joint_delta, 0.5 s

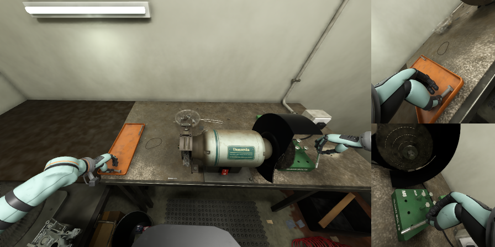R joints 3 68 20 87 117 -92 -13, 406 -536 127, 3 0 -100, 86 52 2, 0, tips 12 35 103, 17 41 104, 3 50 107. L joints -10 64 -5 128 61 -63 47, 364 339 24, 5 -7 -100, -99 15 -6, 12, tips 13 -29 103, 18 -53 105, 3 -54 105. Torso joints 324. Base. Head 2 40. Camera 101 3 551, 73 2 -68, 3 -100 0

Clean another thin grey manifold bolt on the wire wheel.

R501500499500500500501500t502510496i500495498m501493497 L553514458469546461507505t500504501i500499501m501499500 B500500500
